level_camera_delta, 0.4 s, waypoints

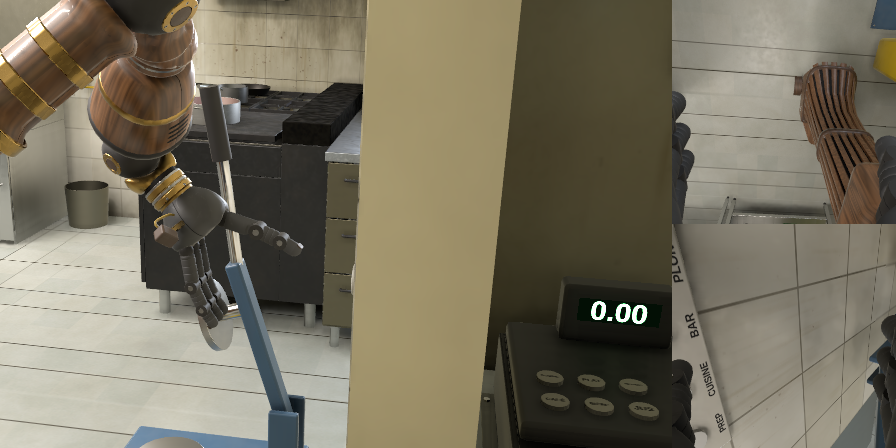R -100 386 996, 69 71 -13, -70 70 11, 126, tips 0 -76 145, 23 74 147, 0 74 147, -23 74 147. L -962 241 1041, 0 100 0, 99 0 -15, 126, tips 0 76 145, 23 -74 147, 0 -74 147, -23 -74 147. Camera 1595, 1 29 96, 100 -4 0

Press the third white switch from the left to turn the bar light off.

R502501502500500501500t500501500i500500500m500500500r500500500 L503499500500500500500
